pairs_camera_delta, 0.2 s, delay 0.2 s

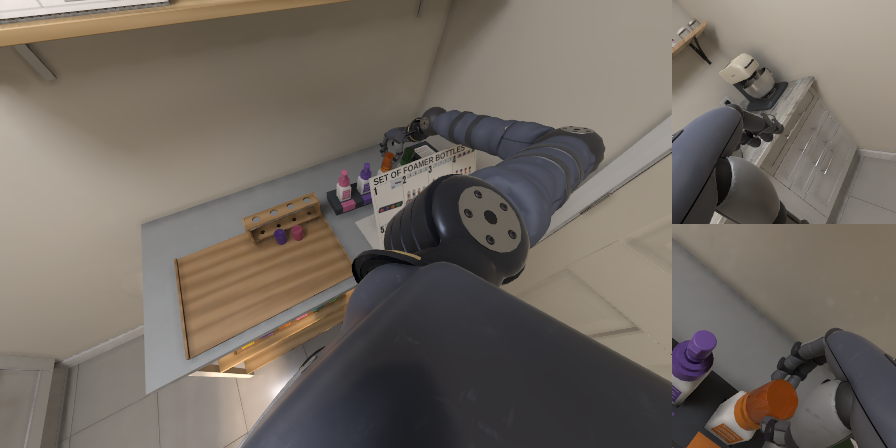R 196 -249 822, -3 53 85, -53 -73 43, 31, tips 16 23 124, 24 69 126, 7 69 125, -10 43 56, -22 42 51. L -553 334 150, -33 46 83, 90 41 13, 96, tips 15 12 123, 21 -106 124, 4 -106 125, -13 -107 122, -28 -104 102. Base. Head -54 55. Camera 705, 0 -57 -82

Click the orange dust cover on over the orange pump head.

R: position x=-1 y=+0 z=+3 rotation rx=-2.7 ry=+1.1 rz=-0.8 grip=-15 thumb thumb_x=+1 thumb_y=+22 thumb_z=-6 index index_x=-2 index_y=-12 index_z=-3 middle middle_x=+0 middle_y=-10 middle_z=-3 ring ring_x=+0 ring_y=+0 ring_z=+0 little little_x=+1 little_y=-1 little_z=+0 | L: position x=+0 y=+0 z=+0 | base forward=+0 left=+0 turn_left=+0.0 | head pan=+0.1 tilt=+0.0
